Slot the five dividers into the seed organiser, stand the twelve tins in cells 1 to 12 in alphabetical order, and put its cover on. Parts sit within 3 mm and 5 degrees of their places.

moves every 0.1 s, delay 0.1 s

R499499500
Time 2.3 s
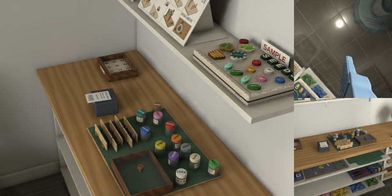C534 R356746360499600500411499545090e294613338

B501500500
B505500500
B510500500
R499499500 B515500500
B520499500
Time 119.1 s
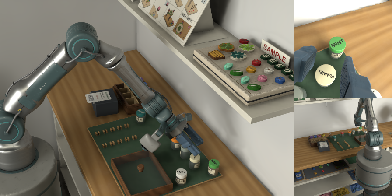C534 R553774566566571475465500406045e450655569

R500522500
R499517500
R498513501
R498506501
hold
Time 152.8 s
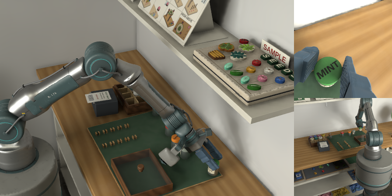C534 R572784558565571472460501408041e463671566

R497462501
R493459508
R487465518
R479478532
R473491542500499500500
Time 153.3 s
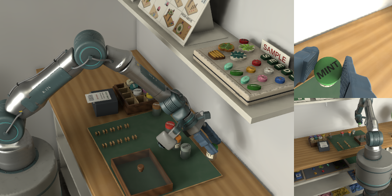C534 R569767563565571472460501408041e455660567

R470498548
R469499548
R469499547
R469499547500499500500
R469499547
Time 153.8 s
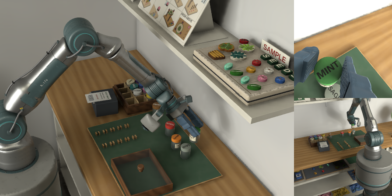C534 R553766588565571473461501408041e446655579

R469499547
R469499547500499501500
R469499548
R469499548
R469499547500499500500
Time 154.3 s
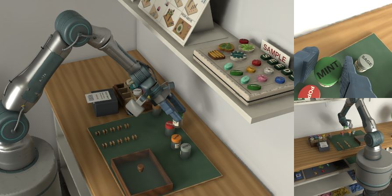C534 R537766613565571473462500408041e438653592

R469498547
R470498547
R470499548
R469500548500499500500
R469499547
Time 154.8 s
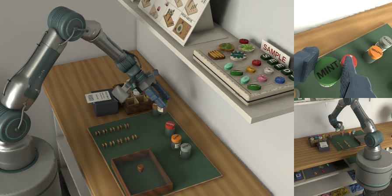C534 R521766638565571473462499407041e430654604

R469498547
R469498547500499501500
R470499547
R472499544501499500500
R475500538
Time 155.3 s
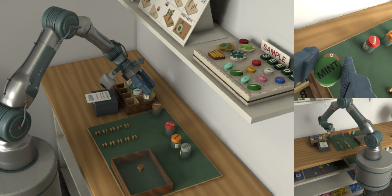C534 R506766663565571473463498407041e422659617

R482501527500499500500
R489503516
R495502506
hold
hold
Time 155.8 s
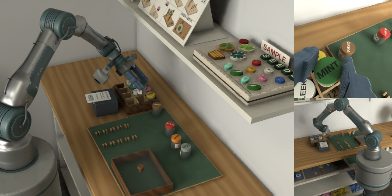C534 R499768674566571474464498407041e418663624

hold
R500506500
R500513500
R500517500
R500516499
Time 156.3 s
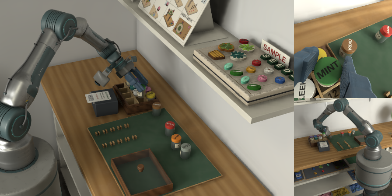C534 R499772674565571474464498407041e419665625

R499518499
R499520499
R499520500
R500517499501499500500
R499509499
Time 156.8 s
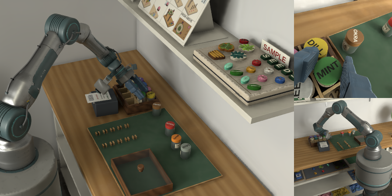C534 R499782674566571474464499407041e421671629

hold
R500500499
hold
hold
R500499499499501500510
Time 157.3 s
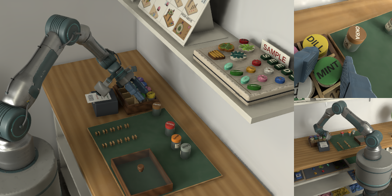C534 R499784674566571475465500406041e422672629

R500499499499501500504
R500499499500500500500
hold
hold
R500494498
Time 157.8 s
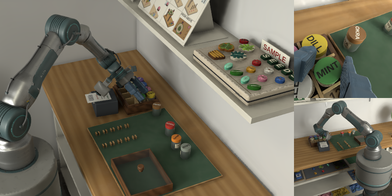C534 R499784674566571475465499406045e421672629

R501487498
R503477496500499500500
R507472493500496500500
R515478489500490500500
R521490485500485500500
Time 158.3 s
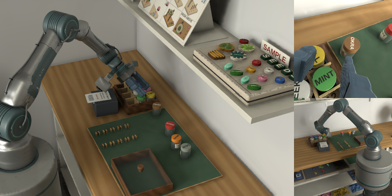C534 R501775672567571478469499405045e421666625

R524497483501482500500
R525498482501481499500
R524498483501481499500
R522499485501482500500
R518499488500483500500
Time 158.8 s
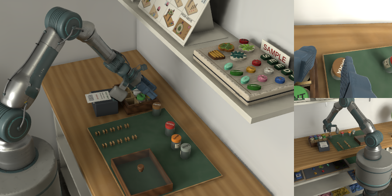C534 R514774664570571502502501400045e426658613

R514499490500485500500
R510501491500491500500
R509501491
R505501494
hold
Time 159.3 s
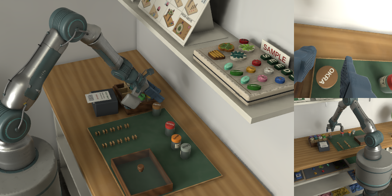C534 R521775659569571514520501402045e431656606

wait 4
R498498500
hold
hold
hold
R497505499
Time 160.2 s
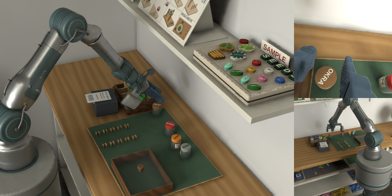C534 R521775659569571514519501402045e431656606

R495512499
R496519499
R498520499
R498518500
R498512501
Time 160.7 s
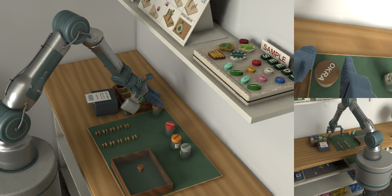C534 R521782659569571514519501402045e434660608

R498506501
hold
hold
R499498499501500500492
hold
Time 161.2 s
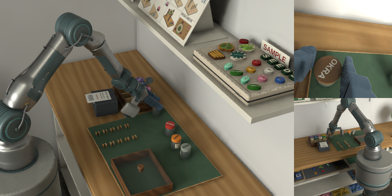C534 R520786659569571514519501402045e435662610

hold
R498498500
R498498500500500500495
hold
hold
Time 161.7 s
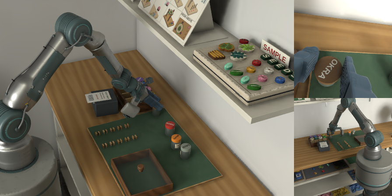C534 R520786659569571515519502402041e435662610

R499492499
R499484499
R498471499
R497462500
R491459506499502499500
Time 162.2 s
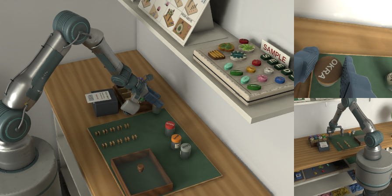C534 R520780659569571515519502402041e433659608

R483465515499506499500
R472479526500510500500
R464492534500512500500
R459499538500513500500
R458499538500514500500
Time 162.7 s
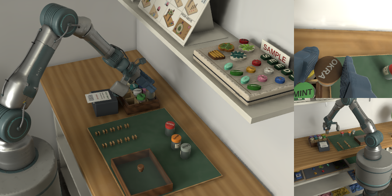C534 R510766669570571505507501400041e422653611

R458498537500514500500
R459499537500513500500
R459499538500513500500
R460499537500514500500
R463499534500514500500
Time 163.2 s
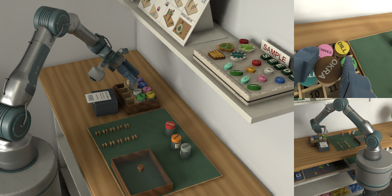C534 R488766689569571487482500402041e412663627

R468500529500512500500
R477502520500507500500
R486503512
R494501504
hold
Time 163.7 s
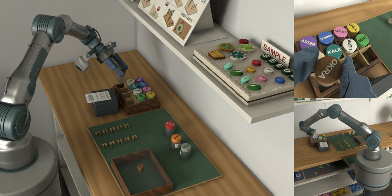C534 R473767703566571474465499406041e405675639

hold
R501499499
hold
hold
R501498498
R502498498
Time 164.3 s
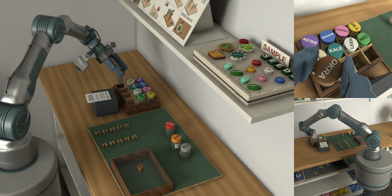C534 R473768703566571475465499406041e405676639

hold
R500499499
hold
hold
R500506498
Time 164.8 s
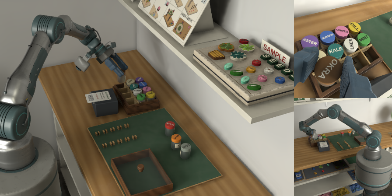C534 R473768703566571475465499406041e405676639

R500513498
R500517498
R500517499
R500519499
R500521499
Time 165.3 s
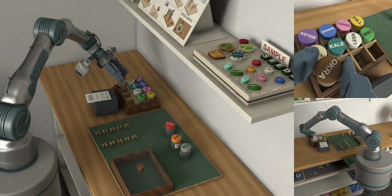C534 R473775703566571475465499406041e406679641

R500520499
R500516499
R499510499
hold
hold
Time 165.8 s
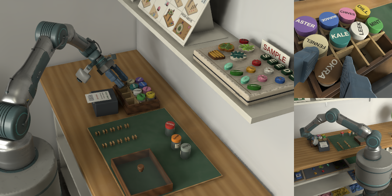C534 R473784703566571475465499406041e407684643

R501499498
R501499498500500500510
R501499498500500500504
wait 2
R501498499
R500494499
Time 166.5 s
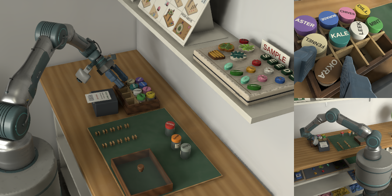C534 R473784703566571475466499406044e407684643

R500486498
R502475495
R505467491
R514474478500498500500
R524485465500496500500
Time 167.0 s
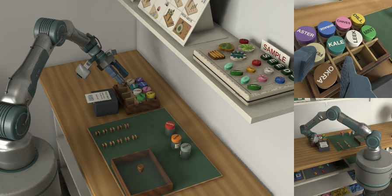C534 R474775702566571475466499406045e406678640

R530494457500495500500
R531497456500496500500
R531499456500496500500
R531499456500495500500
R530499456500495500500
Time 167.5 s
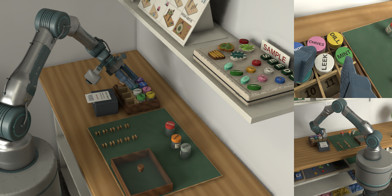C534 R489772682568571481473500404045e413664627

R530499456500496500500
R530499456500496500500
R530498456500495500500
R530498456500495500500
R530499456500496500500
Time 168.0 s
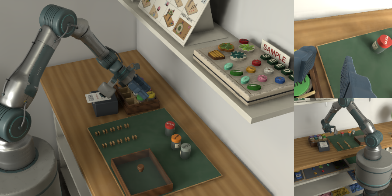C534 R505772659569571488483500402045e422656614

R530499456500496499500
R530498456500495499500
R529498456501495500500
R529498457500496500500
R527499460500496500500
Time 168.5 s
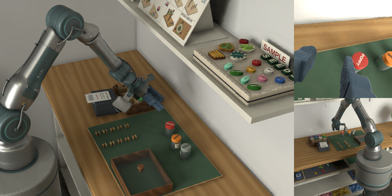C534 R522772636570571495492501400045e431651599

R523500466500496499500
R516500475500497499500
R509501485
R503500493
hold
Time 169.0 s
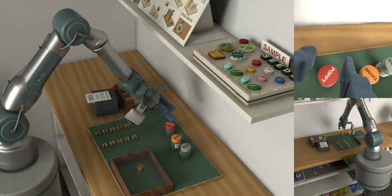C534 R533773621570571499498501400045e437651590

hold
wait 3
R498498500
R497498500
hold
hold
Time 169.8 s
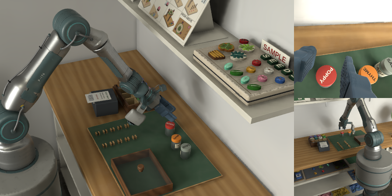C534 R533773620570571499497501400045e437651590

hold
R499509500
R500519500
R500524500
R499521500
R498517500
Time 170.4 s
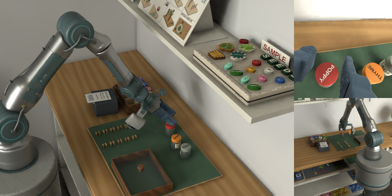C534 R533779620570571499497501400045e440655592

R498513501
R499506501
hold
hold
R498499499500500500492
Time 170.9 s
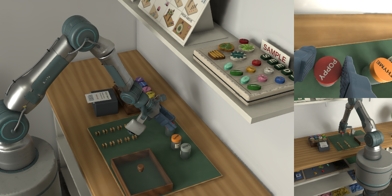C534 R533786621570571499497501400045e443659594

hold
hold
hold
hold
R499498500500500500495
hold
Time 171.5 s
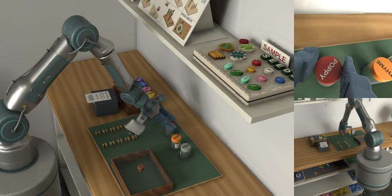C534 R533786621570571499497501400041e443659594

hold
hold
R499492499
R499484499
R498471499
R497461501
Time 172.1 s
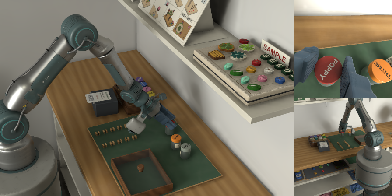C534 R533783621570571499497501400041e442657593

R491459508500502500500
R484465518500503500500
R475479531500505500500
R469492540500507500500
R465499544500508500500
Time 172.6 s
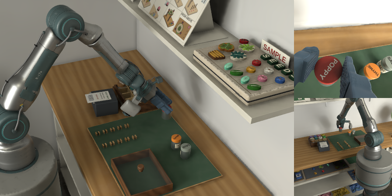C534 R527766628570571496493501400041e431648593

R464499544500508500500
R464498543500508500500
R464499543500507500500
R464499544500507500500
R464499544500507500500
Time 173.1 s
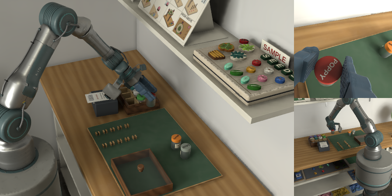C534 R509766651569571485479500402041e422652608

R464499544500508500500
R465499544500508500500
R465498544500507500500
R465498543500507500500
R467499540500508500500
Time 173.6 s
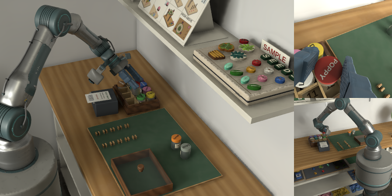C534 R491766675566571474465499406041e414661624

R471501536500507500500
R480502526500504500500
R488503514
R495501505501500500500
hold
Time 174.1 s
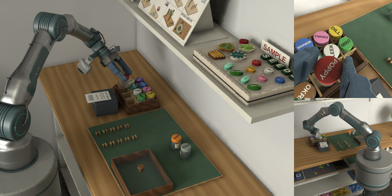C534 R477767691563570467456498410041e408671635

hold
hold
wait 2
R501499498
hold
hold
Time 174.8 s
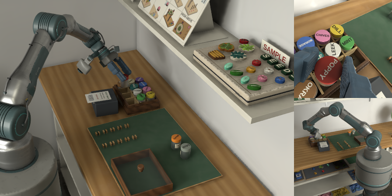C534 R477767692563571468456499410041e408671635

hold
R500506499
R500514499
R501518499
R500516499
